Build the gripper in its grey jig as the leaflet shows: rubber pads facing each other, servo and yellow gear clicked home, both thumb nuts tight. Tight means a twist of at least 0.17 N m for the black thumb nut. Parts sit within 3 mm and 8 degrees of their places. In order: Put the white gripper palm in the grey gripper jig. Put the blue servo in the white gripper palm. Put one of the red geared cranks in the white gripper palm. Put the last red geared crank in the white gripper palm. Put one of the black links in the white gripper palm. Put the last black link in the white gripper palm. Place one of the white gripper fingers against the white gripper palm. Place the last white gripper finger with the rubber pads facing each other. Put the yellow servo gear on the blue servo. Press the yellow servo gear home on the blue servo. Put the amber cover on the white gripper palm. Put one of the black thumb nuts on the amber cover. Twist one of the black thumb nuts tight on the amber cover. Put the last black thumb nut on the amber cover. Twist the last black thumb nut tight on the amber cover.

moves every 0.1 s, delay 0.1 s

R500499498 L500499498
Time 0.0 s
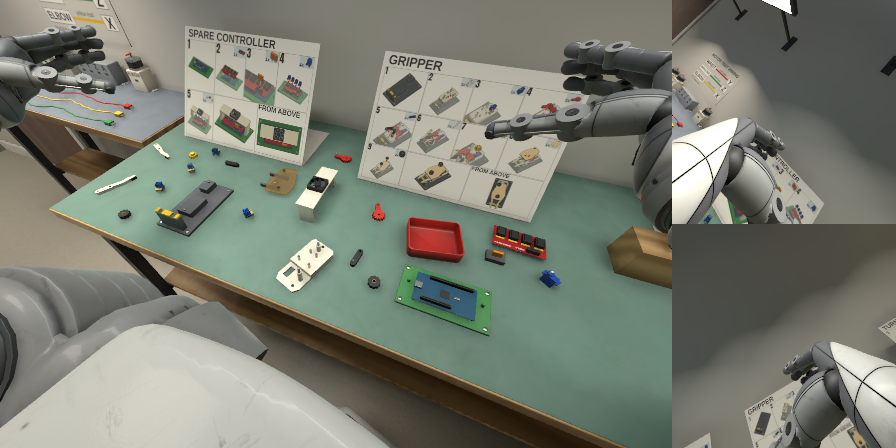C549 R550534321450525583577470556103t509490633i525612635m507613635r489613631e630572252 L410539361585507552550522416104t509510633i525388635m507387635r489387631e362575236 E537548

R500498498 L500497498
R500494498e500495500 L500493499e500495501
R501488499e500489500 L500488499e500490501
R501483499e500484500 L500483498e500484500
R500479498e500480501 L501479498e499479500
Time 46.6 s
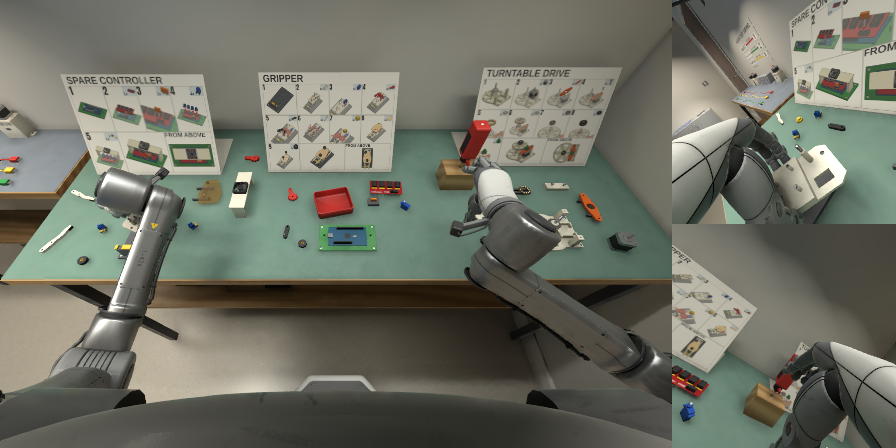C555 R575626354509587549515450585103t509490633i525612635m506613635r489613631e627619247 L367651359492599511593511465053t512489634i525420635m506420636r489453560e396636262 E500555

L482513502492478494500t500479498
L490521501495486497500t500479498
L496521499497493499500t500479498
L499515499499498500500t500479498
L500507499t500479498
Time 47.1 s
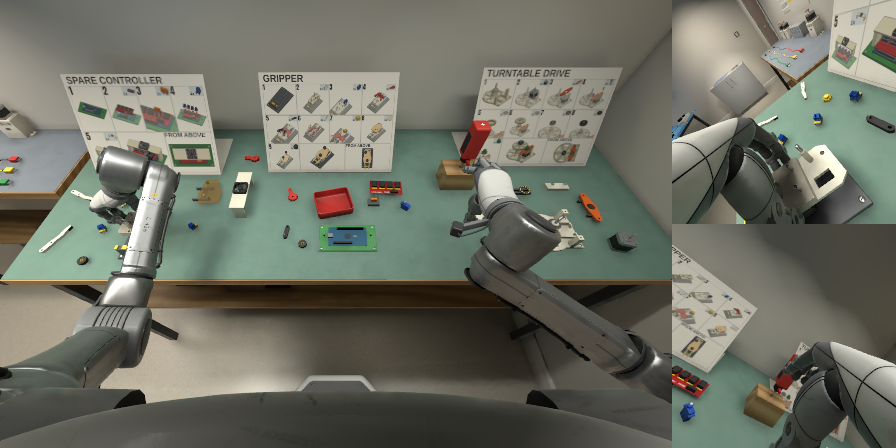C555 R575626354509587549515450585103t509490633i525612635m506613635r489613631e627619246 L359658360500600498600500497053t512489634i525420635m506420636r489453560e400632276 E500555

Lt500479498
Lt500479498
Lt500479498
Lt500479498
Lt500479498m500511497
L500500498t499479498
L501501498t499479498
L501502497t499479498
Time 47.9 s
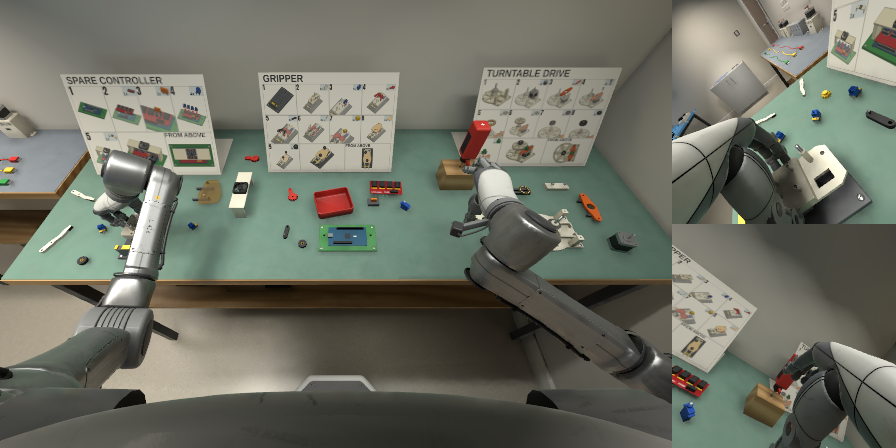C555 R575626354509587549515450585103t509490633i525612635m506613635r489613631e627619247 L359661360500600498600500497053t512489634i525420635m507420636r489453560e401632276 E500555

L501502498t499479498i500509499
L500503498t499479498
L500503499t499479498
L500503499t499479497
L500502500t499479497i499509498
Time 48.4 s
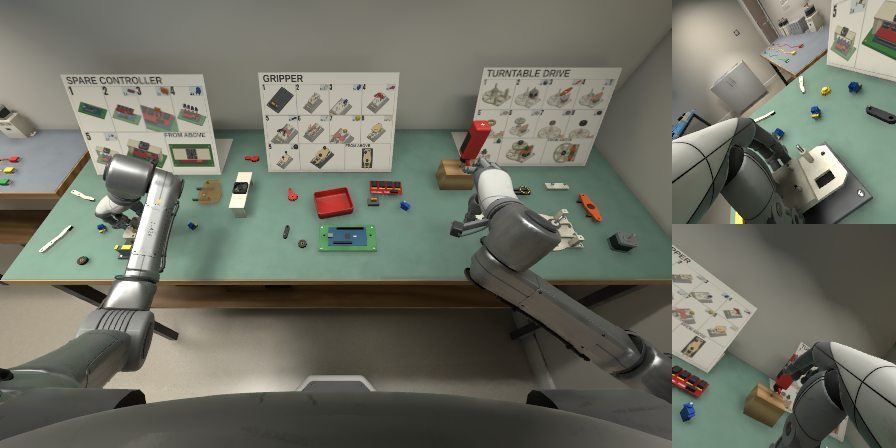C555 R575626354509587549515450585103t509490633i525612635m506613635r489613631e627619247 L359663360500600498600500497053t512489634i526420636m507420636r489453560e401633275 E500555

L500501500t499479497
L500500499t499480498
L499500499t500479498
L499501498t500479498
L500501497t500479498m500510497
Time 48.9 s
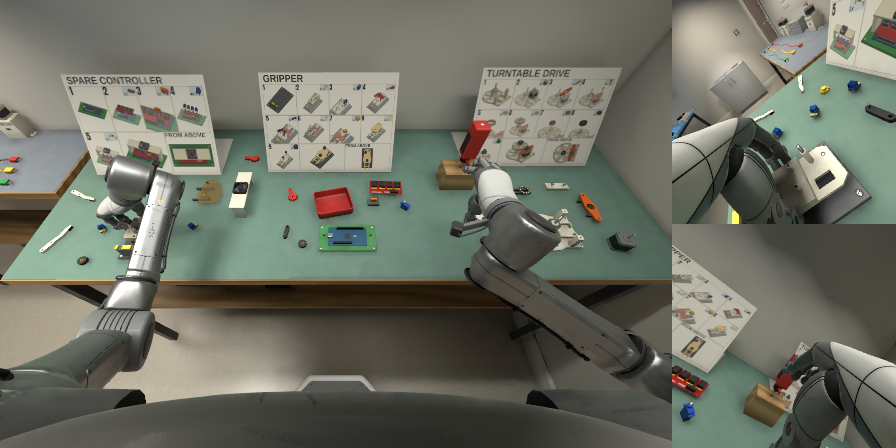C555 R575626354509587549515450585103t509490633i525612635m506613635r489613631e627619247 L359663360500600498600500497053t512490634i526421635m507421635r489453560e401633275 E500555

L501502498t500479498
L501502499t500479498
L501502499t500479498
L500501499t500479498
L500501499500500500500t500479498
Lt500479498
Lt500479498
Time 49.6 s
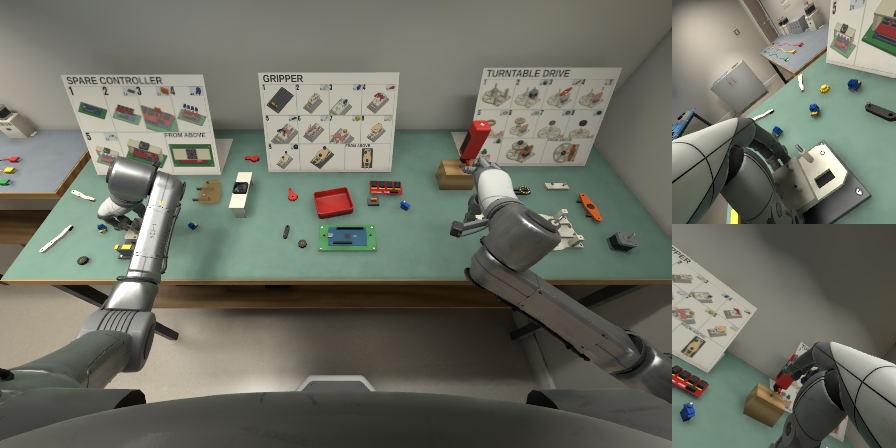C555 R575626354509587549515450585103t509490633i525612635m506613635r489613631e627619247 L359664360499600498600501498053t512490634i526421635m507421635r489453560e402633275 E500555

Lt500479498
L500499499t500479498
Lt500479498
Lt500479498
Lt500479498
Lt500483499i499507499m499508498
Lt500494500i500503500m500503499
Lt500501500i500499500m500499500
L500500499
Lt500501500i500499500m500499500
Li500499500
Lt500502500i500497500m500497500
Lt499505500i500492500m500493500r500501503
Lt499505500i500488500m500488500r500502506
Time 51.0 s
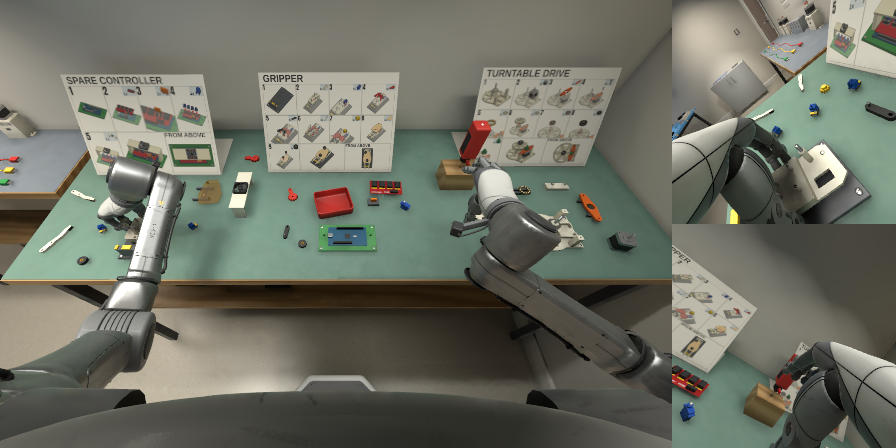C555 R575626354509587549515450585103t509490633i525612635m506613635r489613631e627619247 L359664360499600498600500498061t511494634i526416636m507416636r489454561e402633275 E500555

Lt500503500r500503507
Lt500499500r500502507
Lt500497500r500501505
Lt501497500
Lt501497500
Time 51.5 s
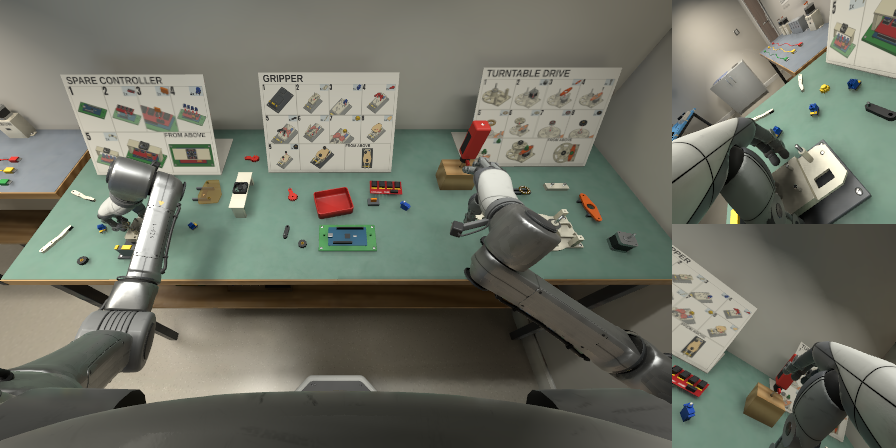C555 R575626354509587549515450585103t509490633i525612635m506613635r489613631e627619247 L359664360499600498600500498072t511494634i526406636m507407635r489457570e402633275 E500555

Lr500500501
Lt500498500
L500498499
L500492499
L500484499
L500476499
L500470499
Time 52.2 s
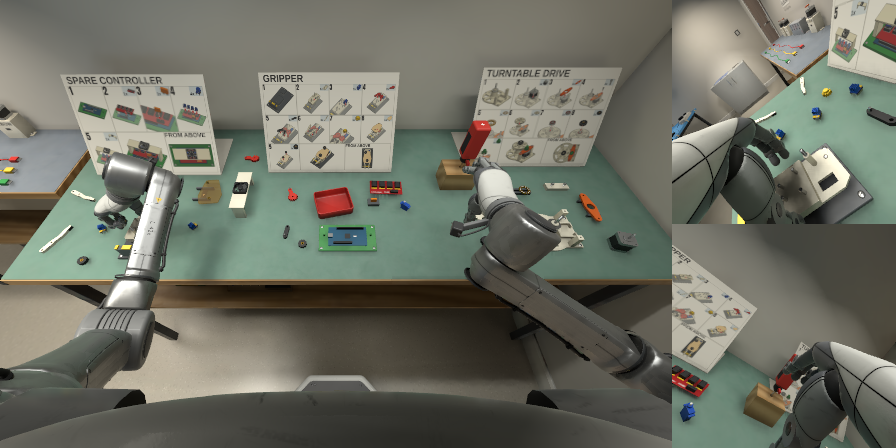C555 R575626354509587549515450585103t509490633i525612635m506613635r489613631e627619247 L359660360499600498600501498069t512492634i526406635m507407635r489457571e401633276 E500555

L500473499
L500481499
L500489499
hold
hold
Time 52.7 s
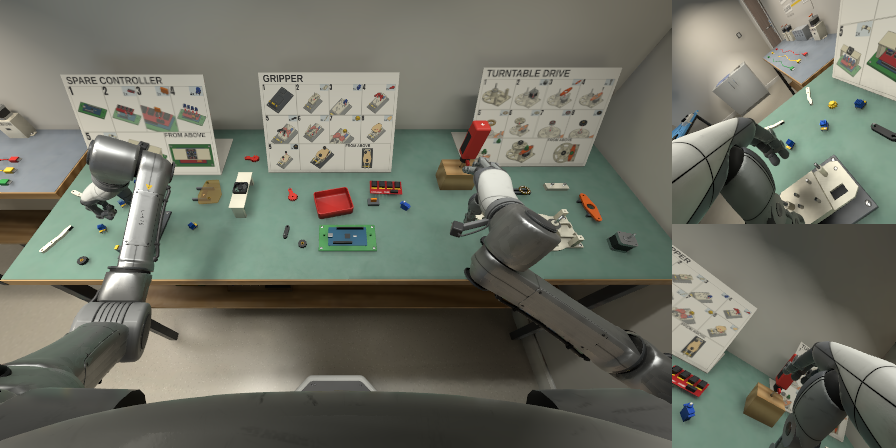C555 R575626354509587549515450585103t509490633i525612635m506613635r489613631e627619247 L359650360499600498600501498069t512492634i526406635m507407635r489457571e400631278 E500555

hold
Rm500499500
Ri498500500m499487501r500493501
Ri495500500m499454486r499465497
Ri493500500m499442464r499435471
Ri494500499m501452451r500442448
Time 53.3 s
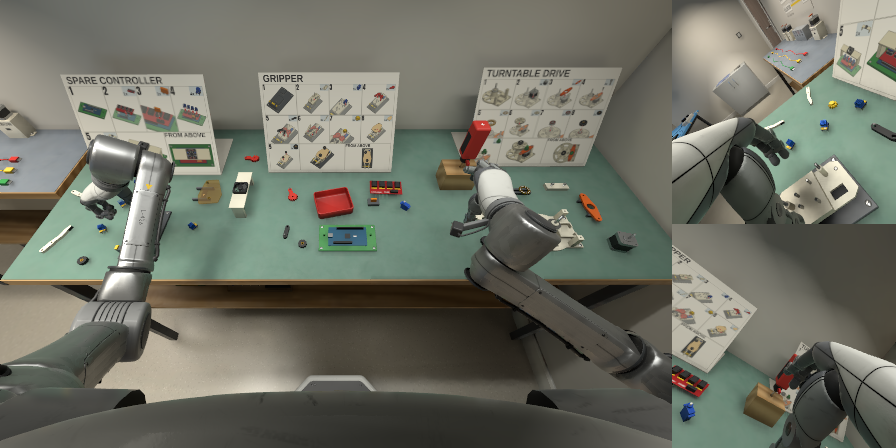C555 R575626354509587549515450585090t509490633i521612635m506581630r488590631e627619247 L359650360499600498600501498069t512492634i526406635m507407635r489457571e400631278 E500555

Rm501478463r500468446
Rm501494483r501493472
Rm501498493r501499492
Rm500500495r501500496
R498502501499501501500t501505501i499500500 L504498499501502501500
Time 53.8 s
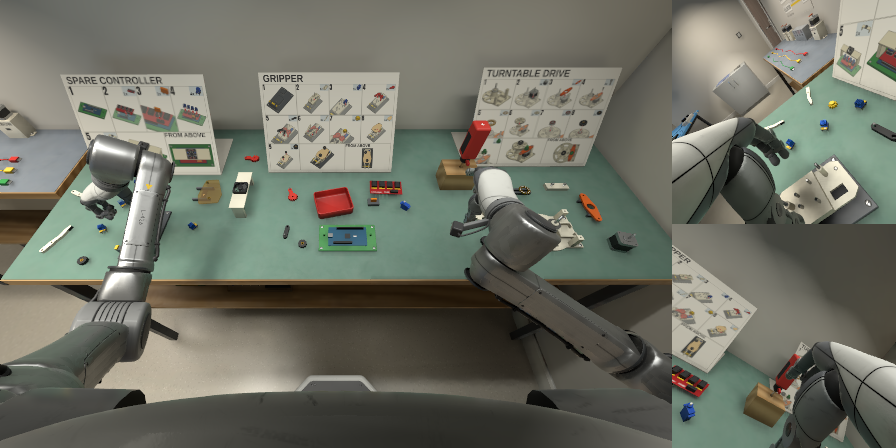C555 R575626354509587549515450585071t509490633i517608636m507547584r489543576e627619247 L359650360499600498600500498069t512492634i526406635m507407635r489457571e400631278 E500555

R495506506497503505500t501508501i499496500 L512495498503507504500
R491513513495507510500t502511501i500493500m500500499 L523490496505514508500
R486519521493511515500t502511500i500491500r500500499 L537483495507522512500e497514467
R481526527491515519500t502509500i500491499 L548477494508529513500e494512463
R477532530491517523500t502509496i500490495 L554472493505533512500e492507468
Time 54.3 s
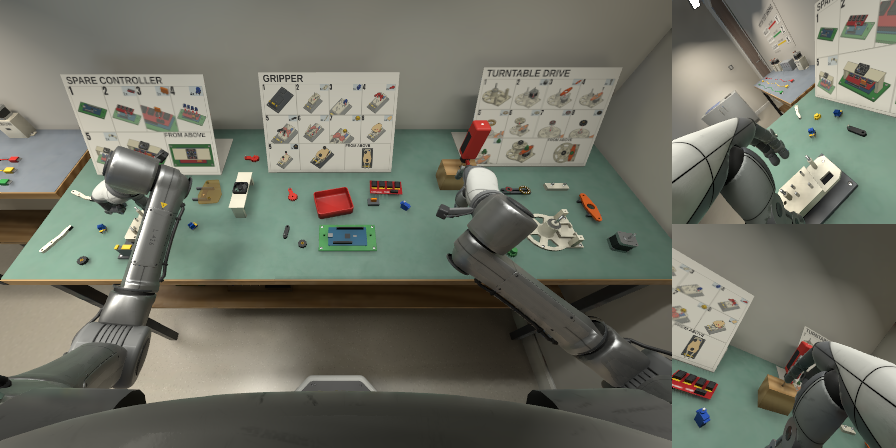C555 R570633361499591541533462586053t511503634i516599636m507547580r489543572e619625253 L370645359486599508595515474069t512492634i526406635m507407635r489457571e400635270 E500555

R476536531492517525500t502509493i500490493 L557471493504535511500e490503473
R478539529495516524500t503510490i500491490 L559473493504537510500e486501474
R481536525497514521500t502510491i500491492 L560479492505538508500e484499472
R485532519498512518500t502510495i500491495 L561484491508539507500e482497469
R490525513499509513500t502509498i501490498 L556487491510536506500e481495469
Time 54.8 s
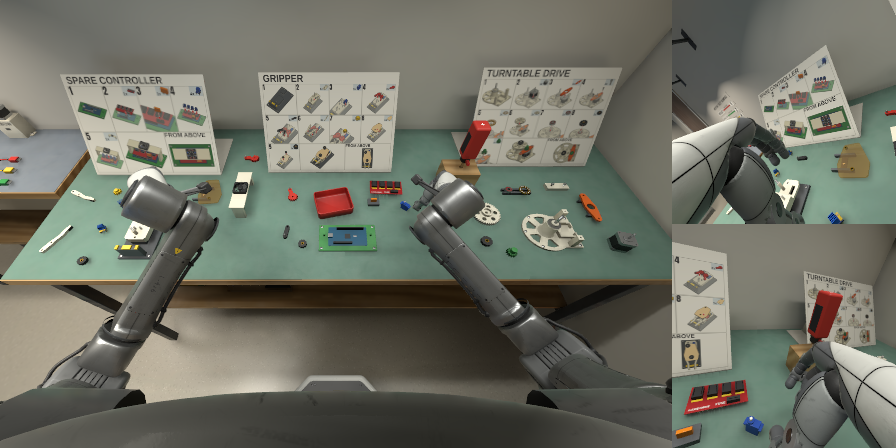C555 R558652376471589534565493575029t514519623i516582624m507547580r489543571e596637263 L400632356479593529556536425069t512492634i526406635m507407635r489457571e394637254 E500555

R495518506501505506500i501494499 L548488492509531504500e481493475
R499511501i501495500 L537489494508525502500
R500506499t500503500i500496500 L526492496506518500500
Rt500504500 L516494497504511500500
Rt500501500i500499500
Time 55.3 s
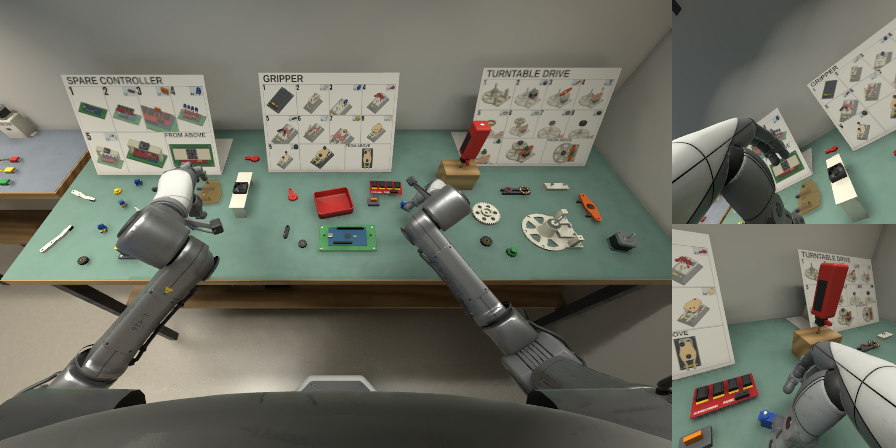C555 R555659379465586536570498571017t516527623i518573624m507547580r489543571e589640263 L421626355490587548517549415069t512492634i526406635m507407635r489457571e386634243 E500555

R501499499t500505498i501494498m500500499r500500499
Rt500502500i500499500m500501500r499500500 L500499499500501499500
Rt500504499i500497499r500500499
Rt500500501i500502501m500500501r500500501
R499503500
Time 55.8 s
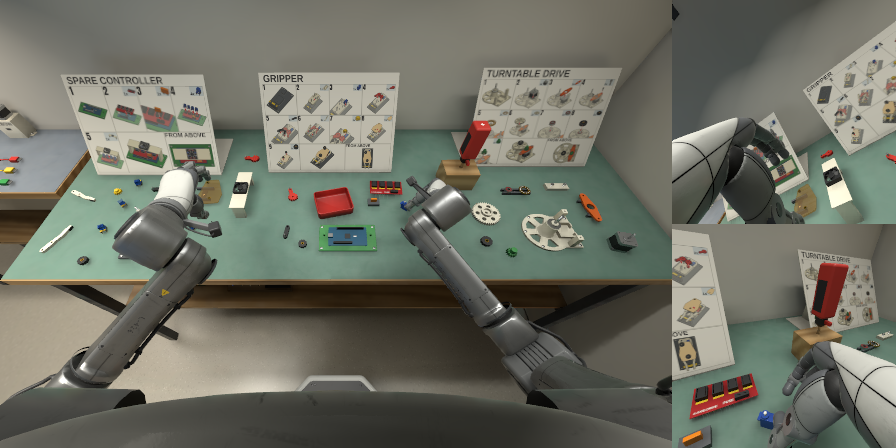C555 R556659379466586537570498571011t517531622i518570623m507547580r489543571e589640263 L422626354492587549514550415069t512492634i526406635m507407635r489457571e385633242 E500555

R496510502499501500500
R494516503499502500500
R494518502
R497518501
R499515500e498501499 L501499499
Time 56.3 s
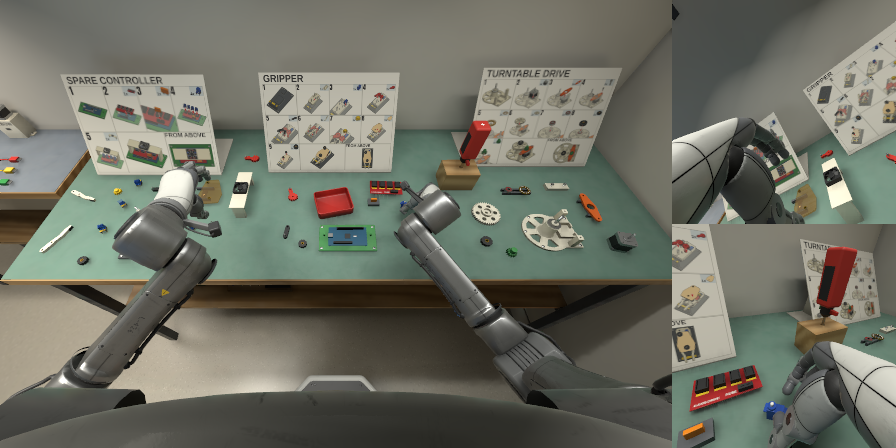C555 R553666380466587536571498570012t516530622i518571624m507547580r489543572e586641263 L422626354492587549515550415069t512492634i526406635m507407635r489457571e385633242 E500555

R500511499e500500499
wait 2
L500499499
hold
Rt501504500i500497500
Rt501506500i500495500
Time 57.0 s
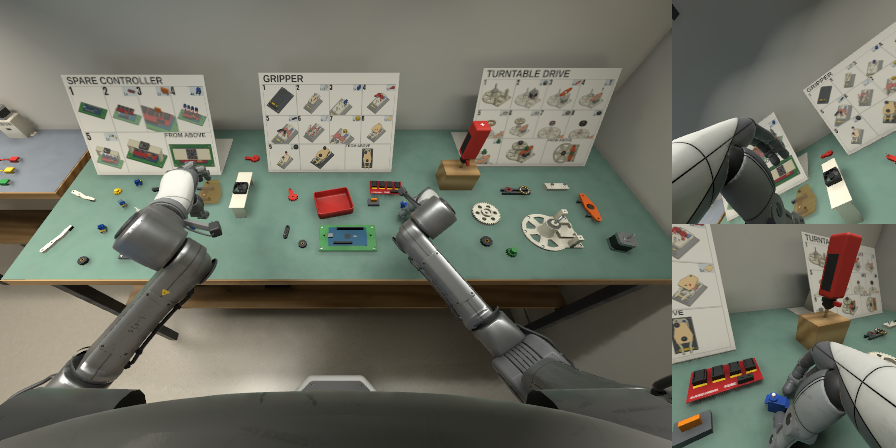C555 R553670380466587536571498570012t516530622i518571624m507547580r489543572e586641263 L422626354492587549515550415069t512492634i526406635m507407635r489457571e385633242 E500555

hold
Rt501506500i500495500
Rt501505500i501495500
Rt501506500i501495500
Rt500501500i500499500
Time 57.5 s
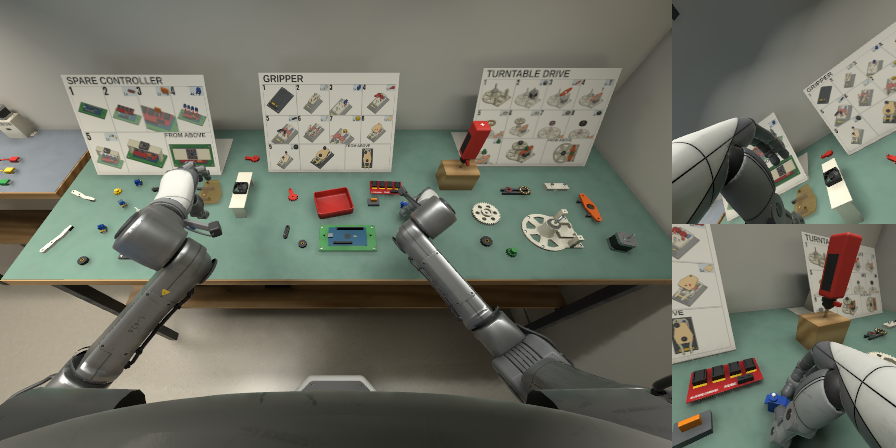C555 R553670380466587536571498570001t518538623i518565624m507547580r489543572e586641263 L422626354492587549515550415069t512492634i526406635m507407635r489457571e385633242 E500555

Rt500503498i500497498m500500499r500500499
Rt501506497i501494496m500500497r500500497
Rt501508497i502492496m500500496
Rt500508498i501493497r500500497
Rt501507497m500500497r500500497
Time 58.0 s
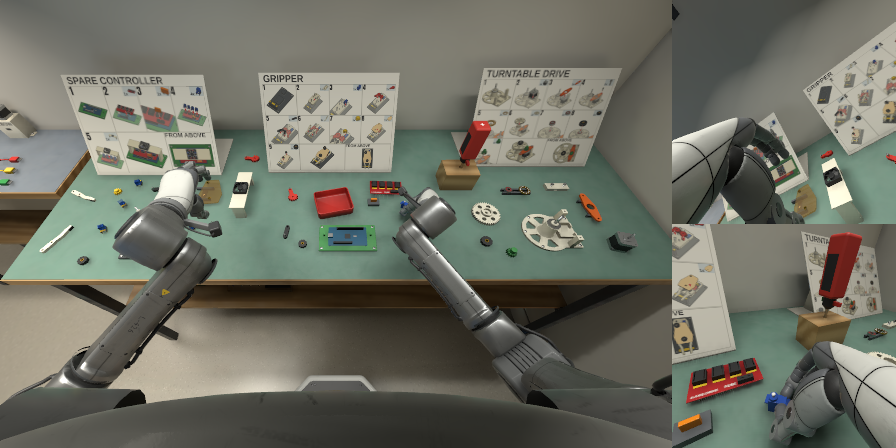C555 R553670380466587536571498570000t518540622i519564623m507547577r489543569e586641263 L422626354492587549515550415069t512492634i526406635m507407635r489457571e385633242 E500555

Rt501507497m500500497r500500497
Rt500507497m500500497r500500497
Rt500507498m500500497r500501497
R500495499
R500486499t500507498m500500497r500501497
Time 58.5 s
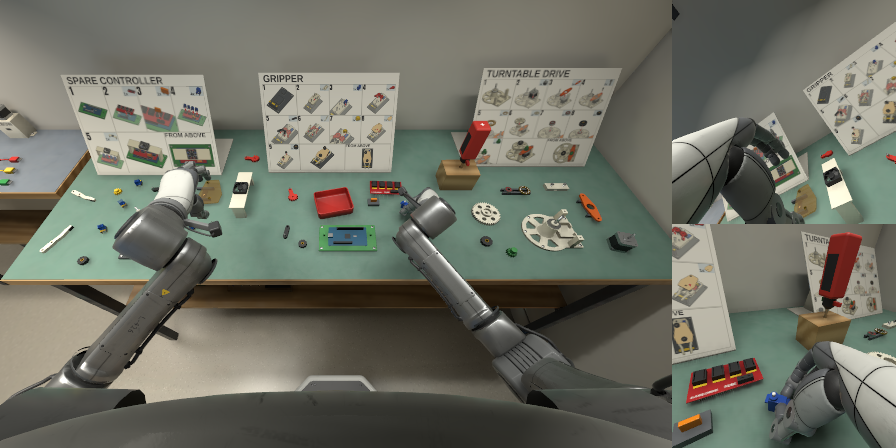C555 R553670380466587536571498570000t518540622i519564623m507547573r489544565e586641263 L422626354492587549515550415069t512492634i526406635m507407635r489457571e385633242 E500555

R493479497501494500500
R480477492501482500500t500507497m500500497r500501498
R467478486502470500500e532487503
R459480483505462500500t500507497m500501498r500501499e539482506
R454481481507459500500e541477511
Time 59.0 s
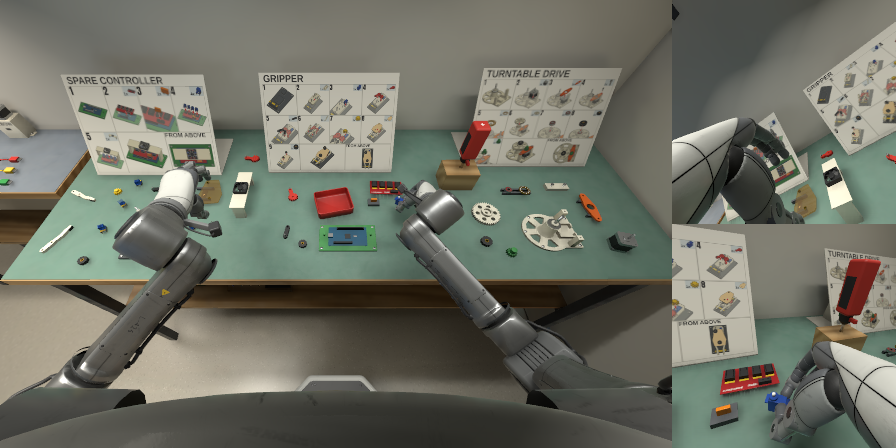C555 R545661377459586529554497584000t518540622i519564623m507547569r489545561e592639264 L422626354492587549515550415069t512492634i526406635m507407635r489457571e385633242 E500555

R453480481508458500500
R452480481509457500500
R451480481510457500500
R451483480510457499500
R451487480508457498500
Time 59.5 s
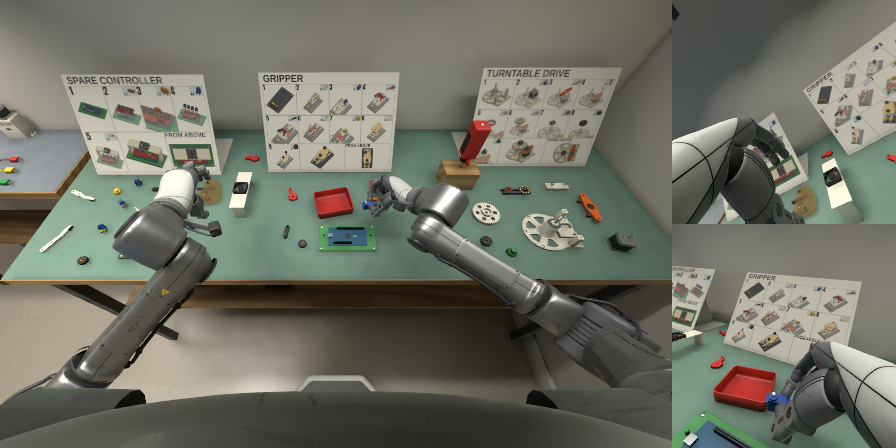C555 R519652367448585506482482597000t518540622i519564623m507548568r489546561e610624274 L422626354492587549514550415069t512492634i526406635m507407635r489457571e385633242 E500555

R450491481506458497500
R451493483503458496500
R453494485499460494500e468424579
R457492488495463492500e451447564
R458490486492466491500e439473547
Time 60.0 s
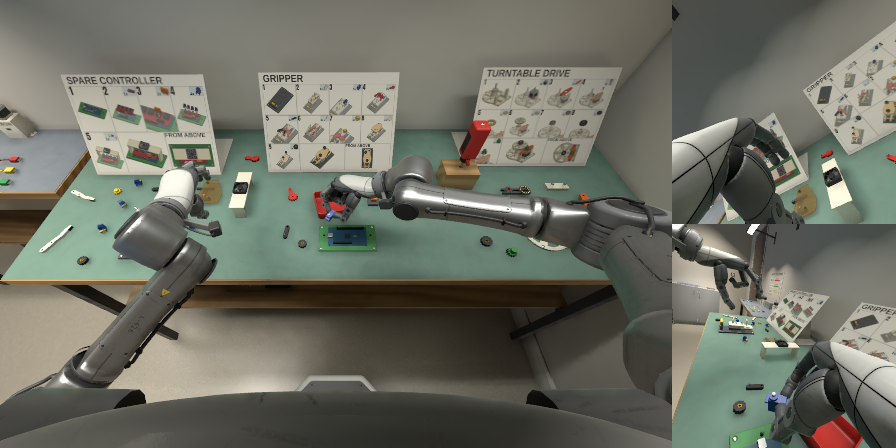C555 R494649356460589478420479557000t518540622i519564623m507548568r489546561e608592309 L422626354492587549514550415069t512492634i526406635m507407635r489457571e385633242 E500555

R461488485490470491500e435486536
R468489488491475492500e438491527
R478492491493482494500
R487494495495489496500
R495497497
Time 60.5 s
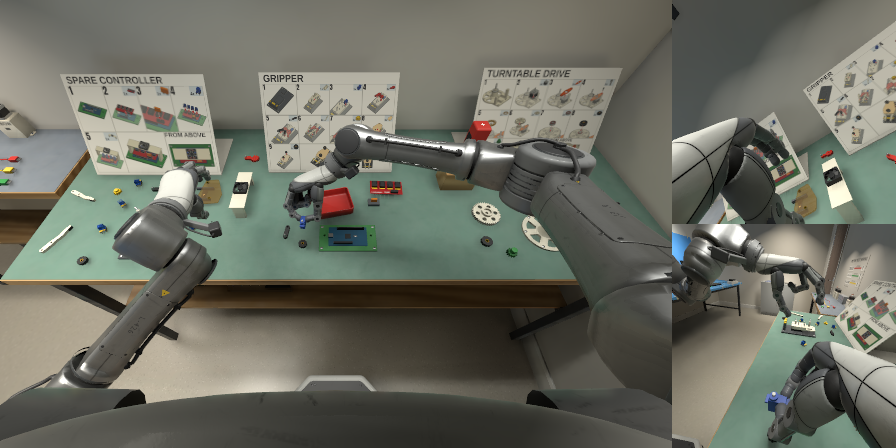C555 R477645349491587452401497512000t518540622i519564623m507548568r489546561e578584326 L422626354492587549515550415069t512492634i526406635m507407635r489457571e385633241 E500555

hold
hold
hold
B500501500
B501506500
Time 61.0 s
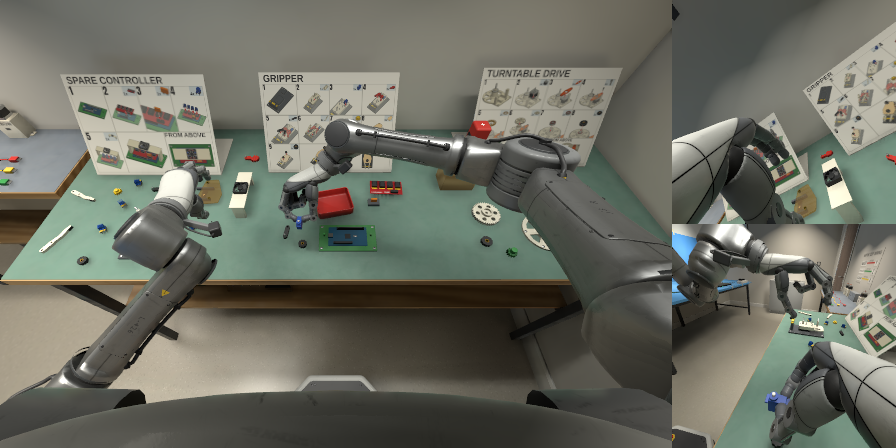C555 R476644349493587450401498510000t518540622i519564623m507548568r489546561e576584327 L422626354492587549515550415069t512492634i526406635m507407635r489457571e385633241 E500555

B503514500
B505523500
B507532501
Rt500507498m500501500r500501499 B509539501
B510546501
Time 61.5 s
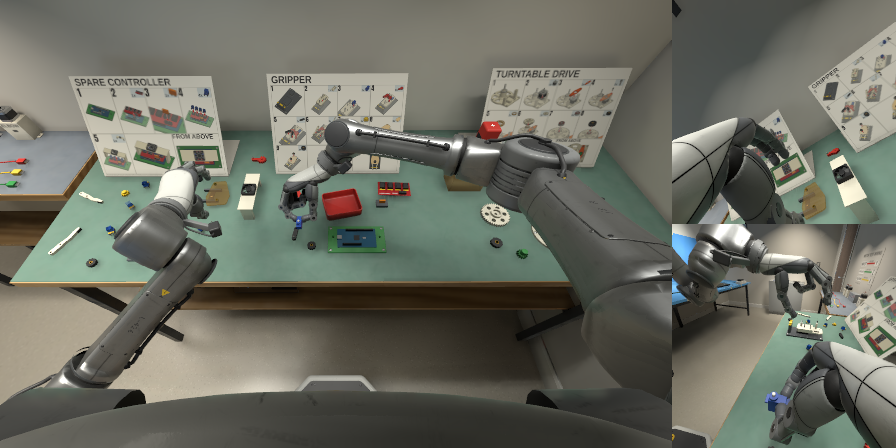C555 R475644349493587450401498511000t518540622i519564623m507548568r489546561e575584327 L421626354492587549514550415069t512492634i526406635m507407635r489457571e384633242 E500555

B511553500
B512558500
B513562501
B514566502
B515569501
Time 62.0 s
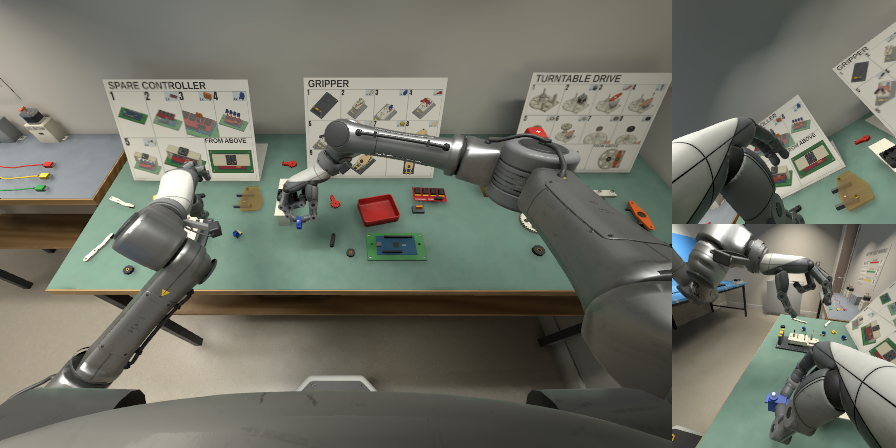C555 R476644349493587450401498511000t518540622i519564623m507549568r489547560e576584327 L422626354492587549515550415069t512492634i526406635m507407635r489457571e385633242 E500555

B515570501
B514569501
B514567501
B514566501
B513562501
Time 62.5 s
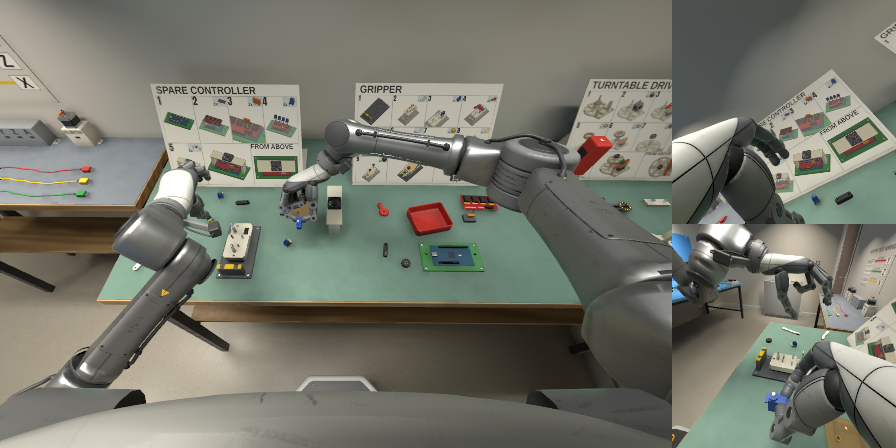C555 R476645349493587450401498510000t518540622i519564623m507549568r489547560e577583326 L422626354492587549515550415069t512492634i526406635m507407635r489457571e386633241 E500555

B512557501
B511552501
B510546501
B508539501
B507531500
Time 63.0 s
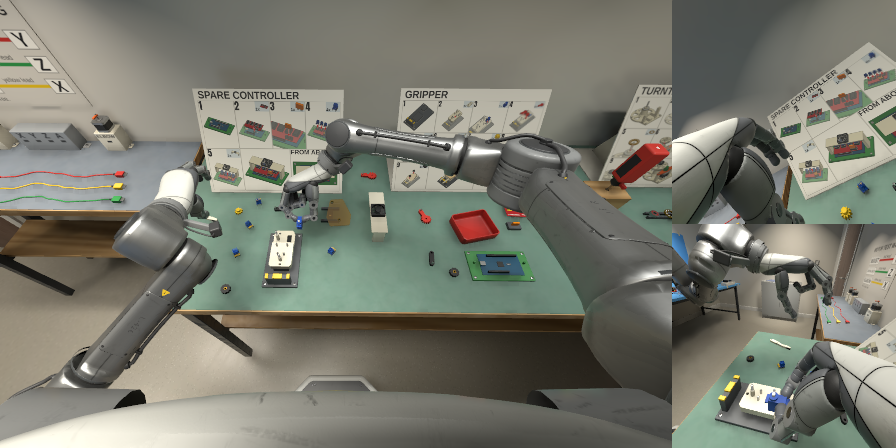C555 R477645349493587450401498510000t518540622i519564623m507549568r489547560e576583327 L423626354492587549515550414069t512492634i526406635m507407635r489457571e384633242 E500555

B505522500
Rt500507498 B503514500
Rt500507498
Rt500507497
Rt500507497
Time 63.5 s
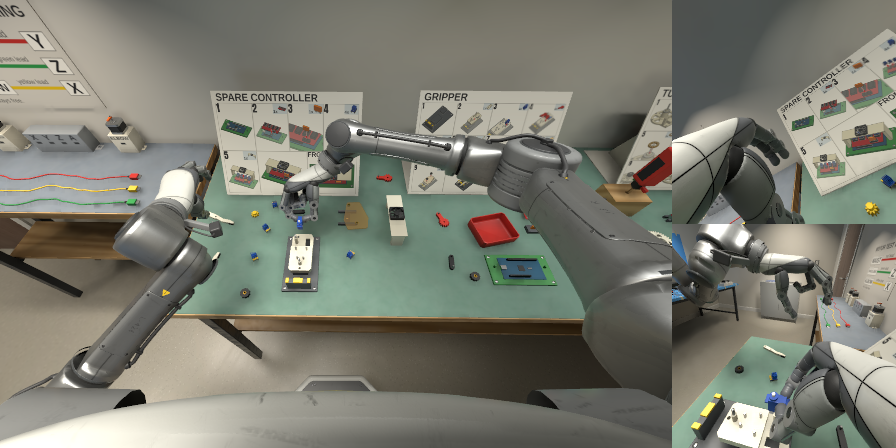C555 R477645349493587450401498510000t518540622i519564623m507549568r489547560e578583326 L423626354492587549515550415069t512492634i526406635m507407635r489457571e386633241 E500555

Rt500507497
Rt500507498
Rt500507498
Rt500507498
Rt500507497
